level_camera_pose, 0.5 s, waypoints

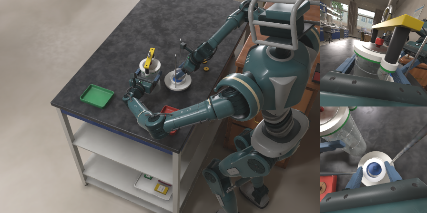R 61 1329 1369, -55 81 19, 32 0 95, 61. L -78 1297 1347, 42 -1 91, 91 0 -42, 89. Base. Camera 1415, -2 76 65, 100 3 0
R515832592445581519532500595061 L480824587542499591591500458089 B500500500

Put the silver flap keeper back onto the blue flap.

R514838593445581519532500595052 L480824587542499591591500458080
